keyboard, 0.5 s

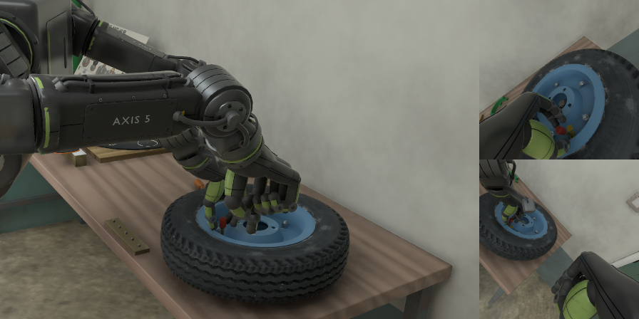R 43 362 728, 1 100 0, 65 0 76, 0, tips 21 44 81, 18 48 125, 6 44 75, -10 40 66, -22 39 60. L 2 495 1009, 0 100 -1, -75 -1 -66, 24, tips 13 -27 125, 24 -67 126, 6 -66 125, -10 -41 66, -21 -39 59. Base. Camera 607, 2 34 94, 100 -7 0

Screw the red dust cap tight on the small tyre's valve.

L> d2 r1 q29 thumb 1 0 0
